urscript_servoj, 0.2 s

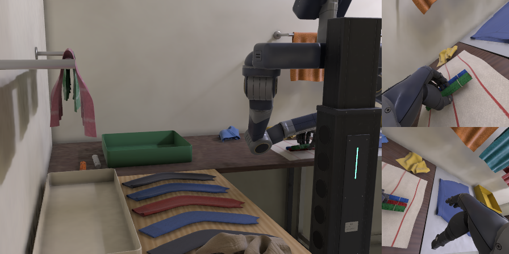R joints 91 62 -60 135 59 -104 40, 346 -344 173, 0 0 -100, 95 -32 0, 96, tips 15 -12 123, 21 106 124, 4 106 125, -13 107 122, -28 104 102. L joints -28 40 -64 87 -22 -102 81, 386 -167 33, 35 -1 -94, -94 1 -35, 20, tips 15 -28 125, 21 -63 126, 4 -63 125, -13 -61 122, -28 -59 109. Torso joints 475. Base. Camera -1259 812 468, 95 -25 -19, -26 -97 0
servoj([1.5923, 1.0859, -1.0417, 2.3562, 1.0211, -1.8199, 0.7006]) # right
rq_move(0) # right
set_thumb([0.015, -0.012, 0.123]) # right
set_index([0.021, 0.106, 0.124]) # right
set_middle([0.004, 0.106, 0.125]) # right
set_ring([-0.013, 0.107, 0.122]) # right
set_little([-0.028, 0.104, 0.102]) # right
servoj([-0.4972, 0.6972, -1.1246, 1.5253, -0.3904, -1.7819, 1.4210]) # left
rq_move(202) # left
set_thumb([0.015, -0.028, 0.125]) # left
set_index([0.021, -0.063, 0.126]) # left
set_middle([0.004, -0.063, 0.125]) # left
set_ring([-0.013, -0.061, 0.122]) # left
set_little([-0.028, -0.059, 0.109]) # left
set_torso([0.475])
set_base([0.000, 0.000, 0.0000])

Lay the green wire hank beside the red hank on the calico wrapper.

rq_move(239) # left
set_thumb([0.014, -0.033, 0.123]) # left
set_index([0.021, -0.060, 0.125]) # left
set_middle([0.004, -0.061, 0.125]) # left
set_ring([-0.013, -0.060, 0.122]) # left
